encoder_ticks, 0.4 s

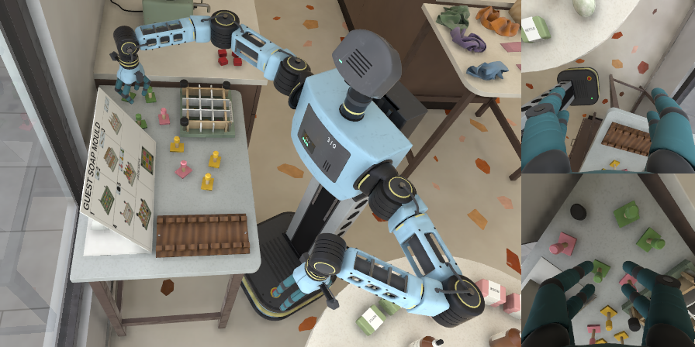R joints 97 76 -101 68 -87 86 -28, 460 -566 978, -1 0 -100, -94 -35 1, 38, tips 19 -27 131, 19 27 131, -19 27 131, -19 -27 131. L joints 91 84 -78 133 -82 99 46, 345 296 1050, 0 0 -100, 100 -5 0, 112, tips 19 66 131, 19 -66 131, -19 -66 131, -19 66 131. Torso joints 726. Base. Camera 746 455 2031, -40 -42 -81, -85 51 16
3148,2913,894,2826,1060,3030,1726,38,19,-27,131,19,27,131,-19,27,131,-19,-27,131,3078,3006,1155,3561,1116,3170,2575,112,19,66,131,19,-66,131,-19,-66,131,-19,66,131,726,0,0,2048

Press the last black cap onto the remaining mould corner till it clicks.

3110,2846,914,2669,1111,3020,2045,38,19,-27,132,19,27,131,-19,28,131,-19,-28,131,3078,3005,1155,3561,1116,3170,2576,112,19,66,131,19,-66,131,-19,-66,131,-19,66,131,726,0,0,2048
